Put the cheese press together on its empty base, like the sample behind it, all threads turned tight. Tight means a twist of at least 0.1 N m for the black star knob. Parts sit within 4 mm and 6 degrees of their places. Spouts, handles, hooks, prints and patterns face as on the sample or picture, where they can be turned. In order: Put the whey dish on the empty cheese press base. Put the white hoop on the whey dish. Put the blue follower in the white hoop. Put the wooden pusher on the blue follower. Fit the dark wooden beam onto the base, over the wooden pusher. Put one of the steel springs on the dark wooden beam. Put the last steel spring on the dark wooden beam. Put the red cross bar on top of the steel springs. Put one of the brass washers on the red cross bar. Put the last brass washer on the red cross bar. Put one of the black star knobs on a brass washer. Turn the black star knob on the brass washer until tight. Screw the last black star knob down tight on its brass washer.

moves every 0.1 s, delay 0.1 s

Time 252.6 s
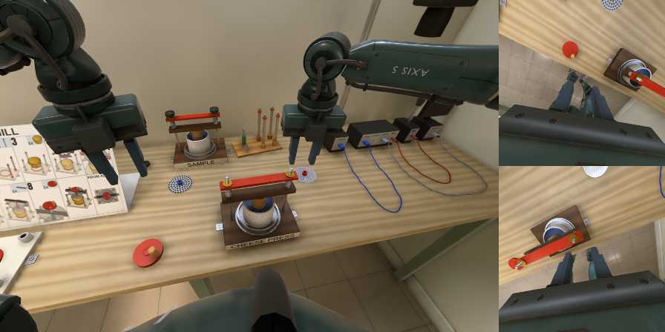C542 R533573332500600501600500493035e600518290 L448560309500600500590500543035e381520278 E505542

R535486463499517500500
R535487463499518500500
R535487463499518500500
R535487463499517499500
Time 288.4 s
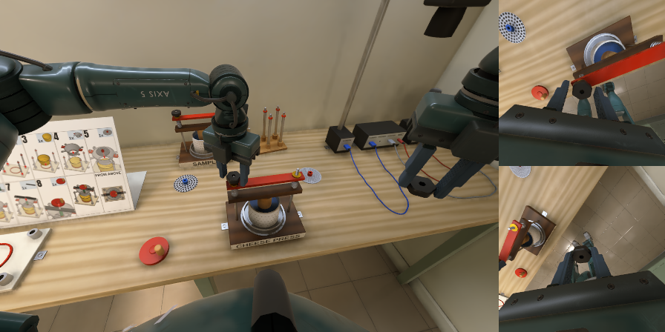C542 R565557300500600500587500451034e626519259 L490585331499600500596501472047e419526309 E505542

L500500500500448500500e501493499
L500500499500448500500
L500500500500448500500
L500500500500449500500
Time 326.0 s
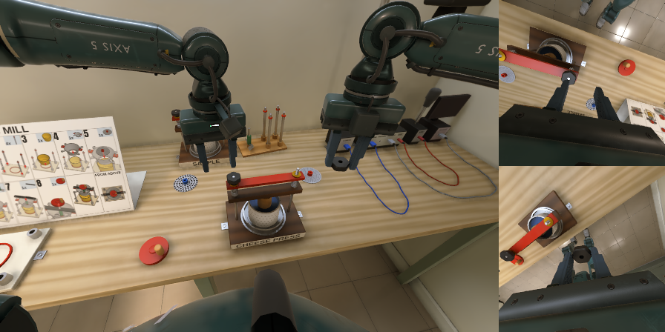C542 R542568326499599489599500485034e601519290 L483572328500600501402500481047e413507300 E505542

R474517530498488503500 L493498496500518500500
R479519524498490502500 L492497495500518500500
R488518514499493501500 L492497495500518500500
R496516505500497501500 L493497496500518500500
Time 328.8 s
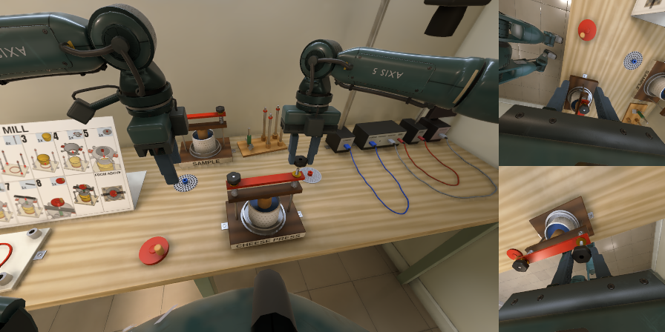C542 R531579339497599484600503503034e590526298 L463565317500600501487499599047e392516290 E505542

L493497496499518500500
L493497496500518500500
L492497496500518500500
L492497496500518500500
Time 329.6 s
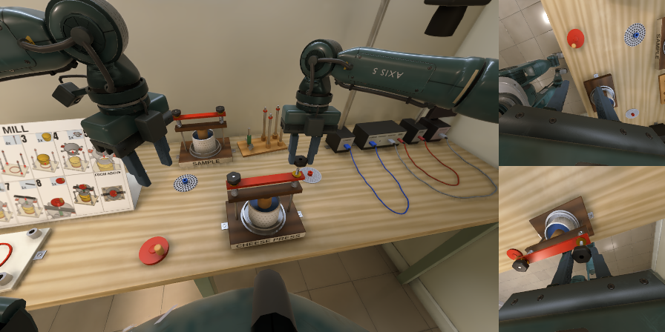C542 R531579339497599484600503503034e589526298 L456563313500600500542500591047e387519285 E505542

L492498496500518500500
L493498496500518500500e495500494
L493497496500518500500
L492497496500518500500
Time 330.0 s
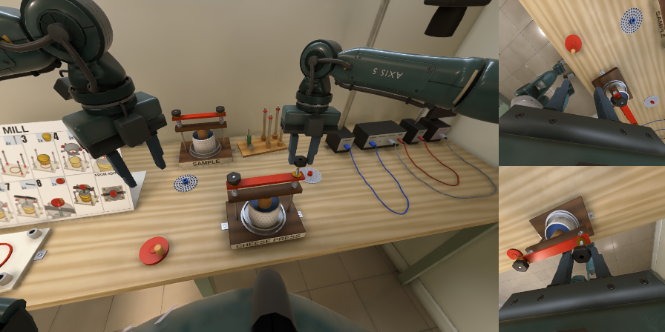C542 R531579339497599484600503503034e589526298 L453562311500600501566499575047e384520283 E505542

L492498496500518500500
L492498496500518500500
L493497496500517500500
L493497496500516500500
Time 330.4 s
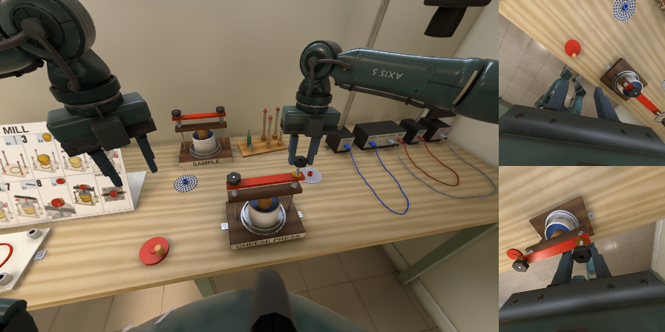C542 R531579339497599484600503503034e590526298 L449561309501600501584499555047e381522280 E505542

L494498497500514500500
L497499498499508501500
L499500499
L500500500500500500500
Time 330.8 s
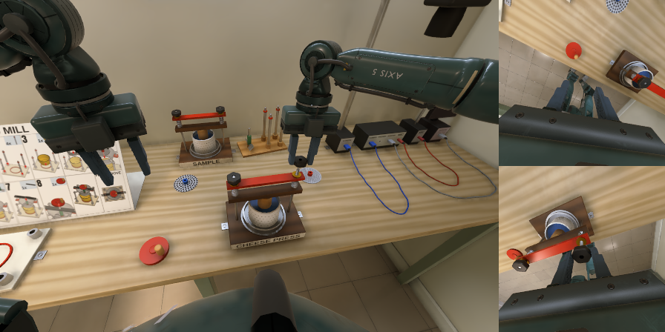C542 R531579339497599484600503503034e590526298 L448560308500600500590500543047e381523279 E505542

hold
hold
R499502500500499502500
R499505501500499504500
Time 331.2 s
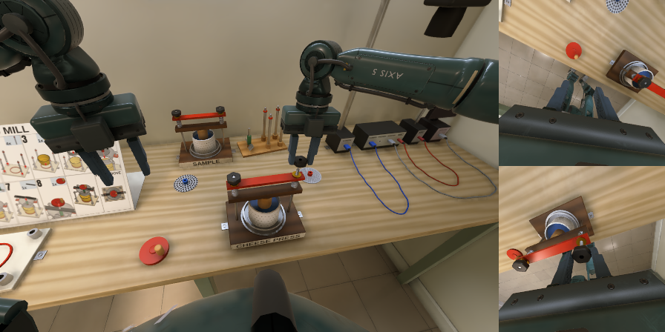C542 R530579339496599484600505503034e590526298 L448560308500600500590500543047e381523279 E505542

R500506501500500504500
R500505500500500504500
R500505500
R500505500
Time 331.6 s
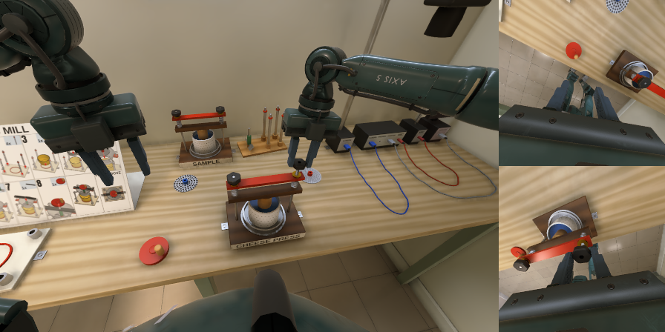C542 R530582339491598484599510504034e592528298 L448560308500600500590500543047e380523279 E505542

R500505500
R500505500
R500505500
R500505500
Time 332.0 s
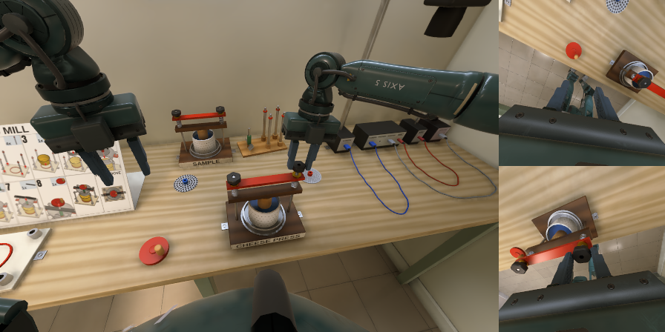C542 R530584339491598484599510504034e592529298 L448560308500600500590500543047e381523279 E505542

R500505500
R500504500
R500504500
R500505500
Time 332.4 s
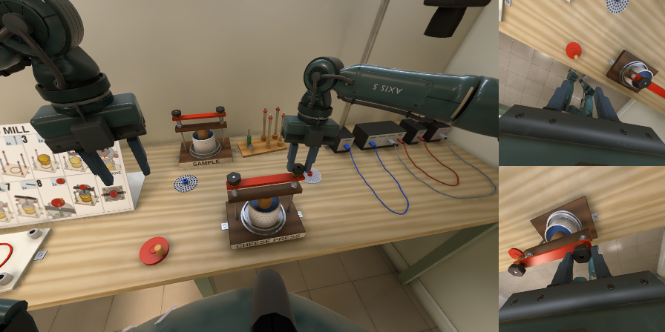C542 R530585339491598484599509504034e592530298 L448560309500600500590500543047e381523279 E505542

R500500501
hold
hold
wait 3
R500500501500500500513
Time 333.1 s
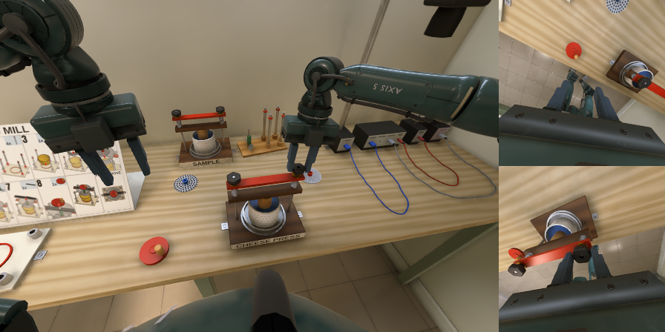C542 R530585339491598484599509504034e592530298 L448560308500600500590500543047e381523279 E505542

hold
R499500500
hold
hold
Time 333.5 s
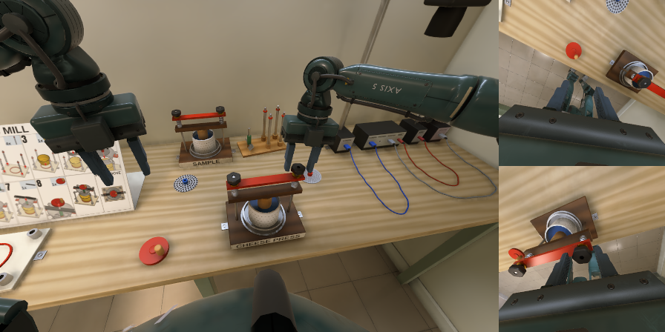C542 R530585339491598484599509504047e592530298 L448560308500600500590500543047e381523279 E505542

hold
hold
R500501500504500498500
R501502500508500496500
R501502500510500494500
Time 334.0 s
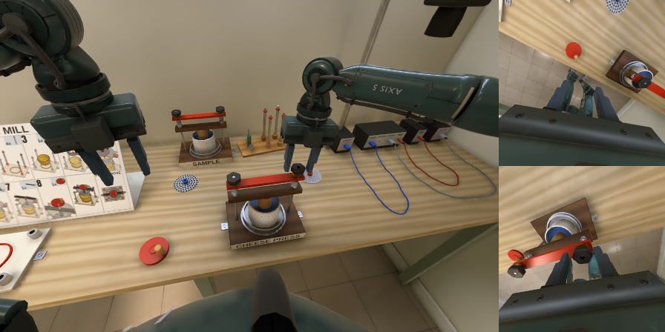C542 R530586339494599490600506504047e592529297 L448560308500600500590500543047e381523279 E505542

R500502501510499494500
R500501501507486497500
R500500500502470499500
R501500500500474500500
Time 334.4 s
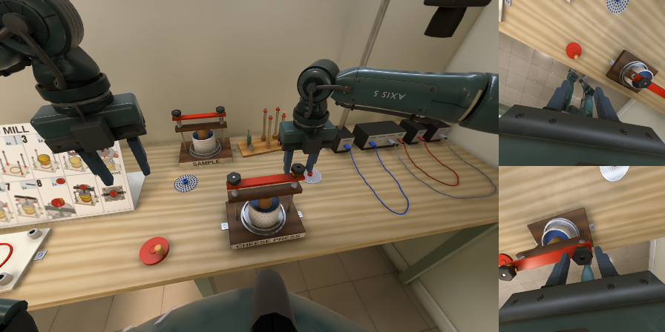C542 R530586339500600499596500527047e593528297 L448560308500600500590500543047e381523279 E505542

R500500501500489500500
hold
R500500500500500500500
R500500499500500500484
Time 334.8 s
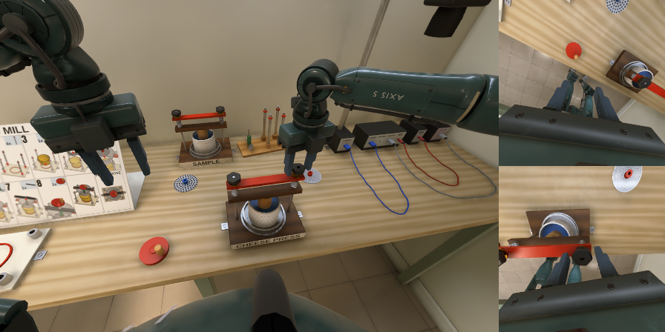C542 R530586339500600500593500536047e593528297 L448560308500600500590500543047e381523279 E505542

hold
hold
hold
hold
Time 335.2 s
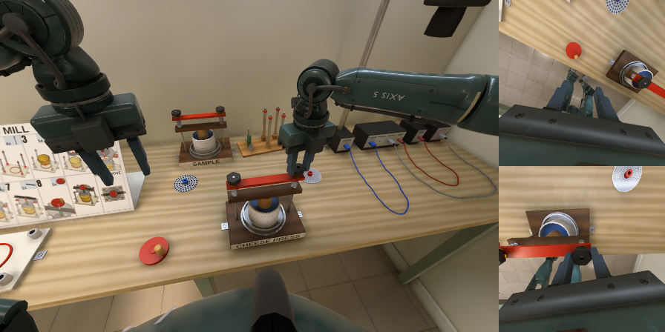C542 R531586339500600500593500536033e593528297 L448560308500600500590500543047e380523279 E505542

hold
R500499500500501500500
R500499500500517500500
R500499500500538500500
R500500500500549500500e499492499
R500500500500551500500
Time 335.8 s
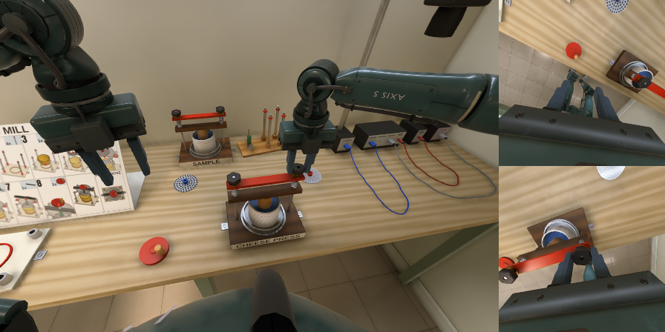C542 R531586339500600500599500490033e593527297 L448560308500600500590500543047e381523279 E505542

R500500500500551500500
R500500500500552500500
R500500500500552500500
R500500499500551500500
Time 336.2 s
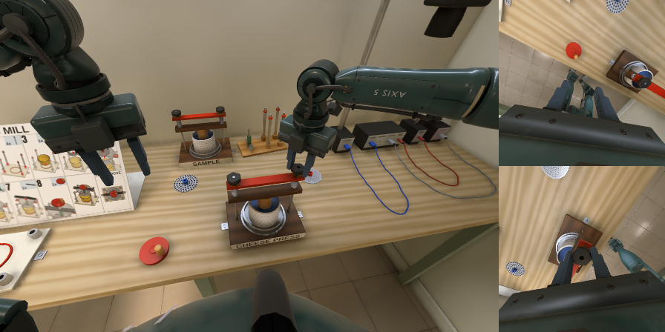C542 R531586339500600500563500422033e592525297 L448561308500600500590500543047e381523279 E505542

R500500499500551500500
R500500499500551500500e498492499
R500500499500551500500
R500500499500551500500
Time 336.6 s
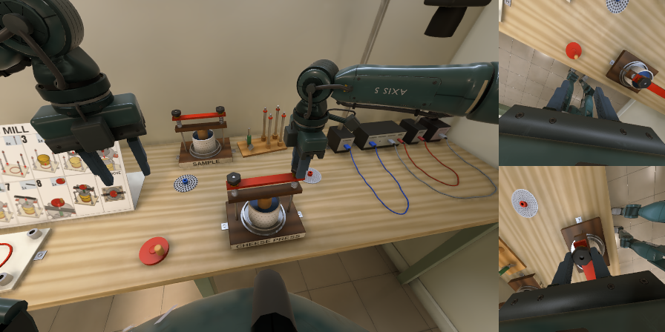C542 R531586339500600500491500400033e592522296 L448560308500600500590500543047e381523279 E505542

R500500499500551500500
R500500499500552500500
R500500499500552500500e498492499
R500500499500551500500
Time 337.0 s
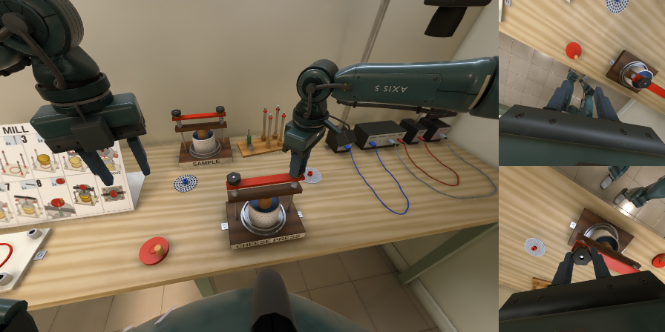C542 R531586339500600500423500436033e591520296 L448560308500600500590500543047e381523279 E505542

R500500499500551500500
R500500499499551500500
R500500499499551500500
R500500499500552500500e497490498
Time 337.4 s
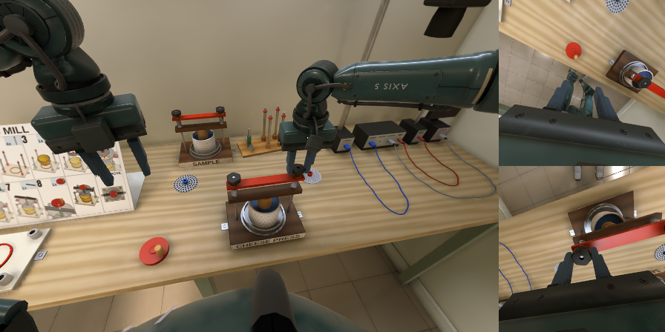C542 R531587339500600499400500508033e590518296 L448561308500600500590500543047e381523279 E505542

R500500499500551500500
R500500499500551500500
R500500499499551500500
R500500499499551500500
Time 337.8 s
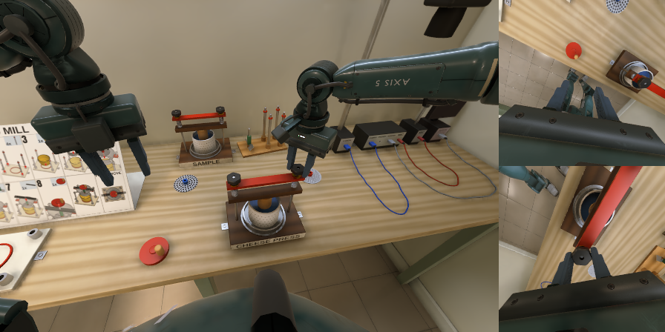C542 R531586339500600500435500576033e589514295 L448561308500600500590500543047e381523279 E505542

R500501499500552500500
R500501499500550500500e494489498
R500501499499534500500
hold
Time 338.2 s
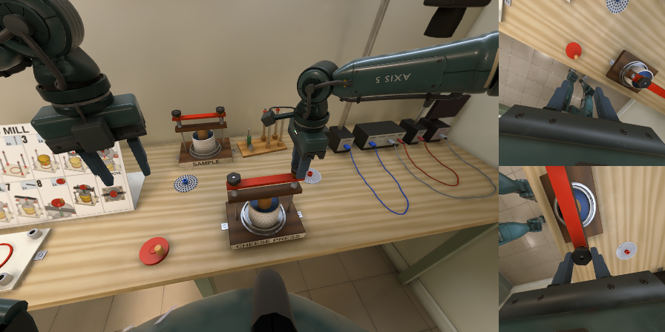C542 R531586339500600500493500600033e588511294 L448561308500600500590500543047e381523279 E505542

hold
hold
R500501499499500499514
hold
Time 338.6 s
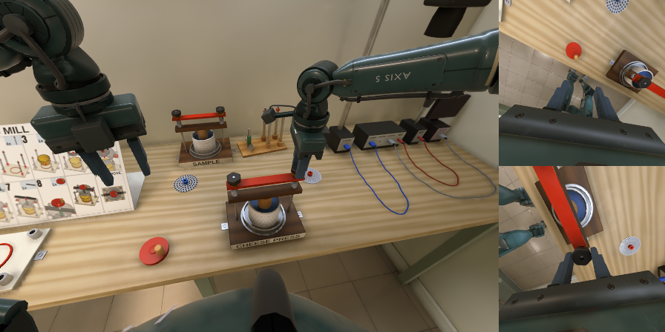C542 R531587339500600499499501600038e587510294 L448561308500600500590500543047e380523279 E505542

R500500500
R500499500500496500500
R500499500500478500500
R500500501500459500500
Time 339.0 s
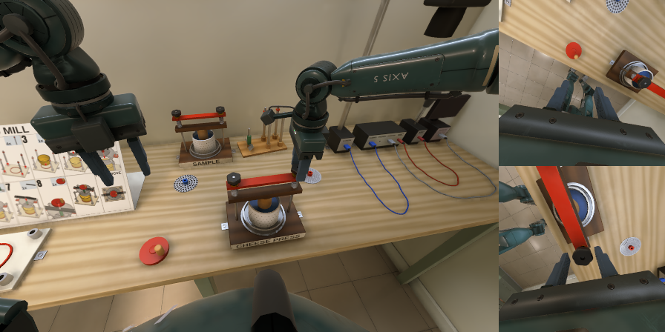C542 R531586339501600499485501599047e587511294 L448561308500600500590500543047e381523279 E505542

R500500501500450500500
R500500500500448500500
R500500500500448500500
R500500500500449501500
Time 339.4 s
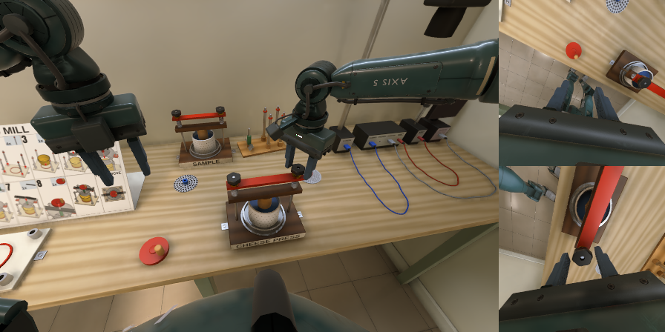C542 R530587339501600499420501560047e589515295 L448561308500600500590500543047e381523279 E505542

R500500500500449501500e504505500
R500500500501449500500
R500500501501448500500
R500500500500448500500
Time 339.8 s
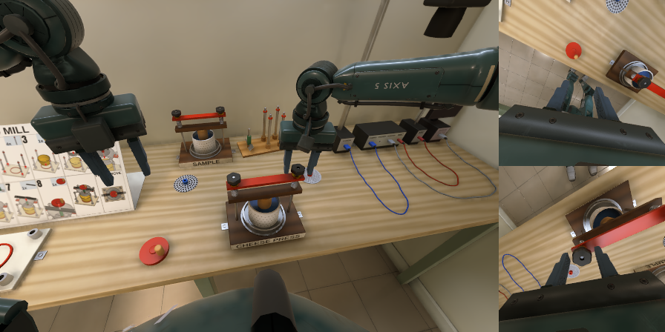C542 R531587339501600500401501486047e591518296 L448561308500600500590500543047e381523279 E505542

R500500500500448500500
R500500500500448500500
R500500500500448500500e502504500
R500500500500449500500
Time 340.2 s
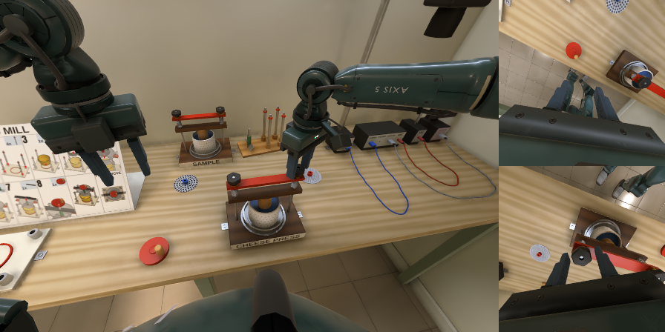C542 R531587339500600500440500420047e592521296 L448561308500600500590500543047e380523279 E505542

R499500500500449500500
R500500500500448500500
R500500500500448500500
R500500500500448500500
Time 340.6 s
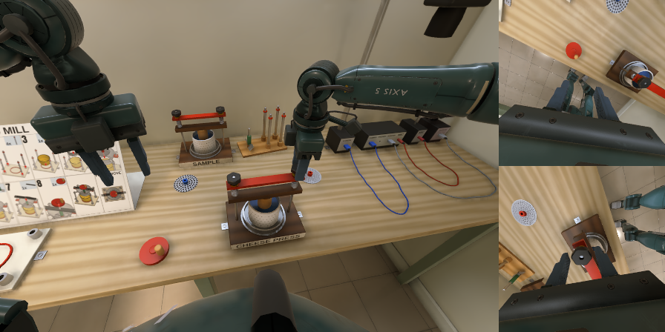C542 R530587339500600500515500401047e592524296 L448561308500600500590500543047e381523279 E505542

R500500500500448500500e501503500
R500500500500449500500
R500500500500449500500
R500500500500448500500
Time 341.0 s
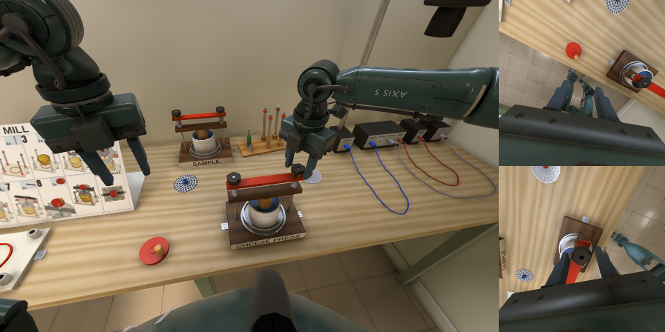C542 R530586339500600500580500440047e593526297 L448560308500600500590500543047e381523279 E505542

R500500500500448500500
R500500500500449500500e500501500
R500500500500448500500
R500500500500452500500
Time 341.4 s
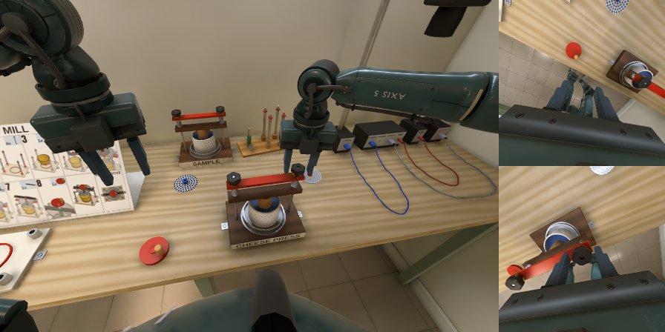C542 R530586339500600499599500515047e593527297 L448560308500600500590500543047e381523279 E505542

R500500500500470500500
hold
hold
hold
